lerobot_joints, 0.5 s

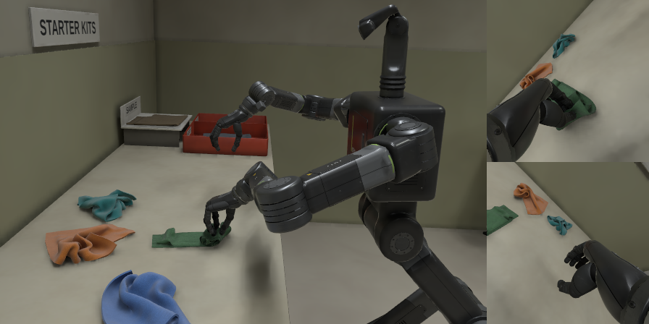R joints 58 75 -45 123 64 -70 38, 455 -311 202, 9 1 -100, 99 15 9, 40, tips 15 19 124, 21 74 125, 4 74 125, -13 75 122, -28 77 109. L joints 75 26 -97 110 26 -69 80, 463 -8 36, 11 -4 -99, -94 32 -12, 4, tips 15 -33 126, 22 -51 126, 4 -52 126, -12 -48 122, -28 -49 109. Torso joints 281. Base. Camera 408 1170 602, -1 -96 -29, -100 0 4
{"right_j1.pos": 58.2, "right_j2.pos": 74.7, "right_j3.pos": -45.1, "right_j4.pos": 123.4, "right_j5.pos": 63.6, "right_j6.pos": -70.3, "right_j7.pos": 37.8, "right_grip.pos": 41, "right_thumb_x.pos": 15.1, "right_thumb_y.pos": 19.4, "right_thumb_z.pos": 124.0, "right_index_x.pos": 20.7, "right_index_y.pos": 73.8, "right_index_z.pos": 125.1, "right_middle_x.pos": 4.1, "right_middle_y.pos": 74.3, "right_middle_z.pos": 125.0, "right_ring_x.pos": -12.8, "right_ring_y.pos": 74.9, "right_ring_z.pos": 121.7, "right_little_x.pos": -27.6, "right_little_y.pos": 77.3, "right_little_z.pos": 108.7, "left_j1.pos": 75.3, "left_j2.pos": 25.6, "left_j3.pos": -97.2, "left_j4.pos": 110.4, "left_j5.pos": 26.2, "left_j6.pos": -69.2, "left_j7.pos": 79.8, "left_grip.pos": 4, "left_thumb_x.pos": 15.2, "left_thumb_y.pos": -33.3, "left_thumb_z.pos": 125.6, "left_index_x.pos": 21.8, "left_index_y.pos": -51.4, "left_index_z.pos": 126.0, "left_middle_x.pos": 4.1, "left_middle_y.pos": -52.3, "left_middle_z.pos": 126.1, "left_ring_x.pos": -12.3, "left_ring_y.pos": -47.8, "left_ring_z.pos": 122.3, "left_little_x.pos": -27.6, "left_little_y.pos": -49.0, "left_little_z.pos": 109.4, "t1.pos": 281.4, "forward.pos": 0.0, "left.pos": 0.0, "turn_left.pos": 0.0}

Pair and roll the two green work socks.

{"right_j1.pos": 58.2, "right_j2.pos": 74.7, "right_j3.pos": -45.0, "right_j4.pos": 123.4, "right_j5.pos": 63.6, "right_j6.pos": -70.3, "right_j7.pos": 37.8, "right_grip.pos": 41, "right_thumb_x.pos": 15.2, "right_thumb_y.pos": 19.2, "right_thumb_z.pos": 124.0, "right_index_x.pos": 20.6, "right_index_y.pos": 74.4, "right_index_z.pos": 124.8, "right_middle_x.pos": 4.1, "right_middle_y.pos": 74.0, "right_middle_z.pos": 124.7, "right_ring_x.pos": -12.7, "right_ring_y.pos": 74.9, "right_ring_z.pos": 121.6, "right_little_x.pos": -27.5, "right_little_y.pos": 77.3, "right_little_z.pos": 108.7, "left_j1.pos": 81.2, "left_j2.pos": 20.8, "left_j3.pos": -91.9, "left_j4.pos": 100.9, "left_j5.pos": 52.8, "left_j6.pos": -76.1, "left_j7.pos": 70.9, "left_grip.pos": 0, "left_thumb_x.pos": 16.9, "left_thumb_y.pos": -54.5, "left_thumb_z.pos": 118.8, "left_index_x.pos": 20.2, "left_index_y.pos": -40.2, "left_index_z.pos": 121.9, "left_middle_x.pos": 4.4, "left_middle_y.pos": -47.2, "left_middle_z.pos": 123.8, "left_ring_x.pos": -13.0, "left_ring_y.pos": -47.6, "left_ring_z.pos": 121.7, "left_little_x.pos": -27.6, "left_little_y.pos": -49.5, "left_little_z.pos": 109.4, "t1.pos": 281.1, "forward.pos": 0.0, "left.pos": 0.1, "turn_left.pos": 0.0}
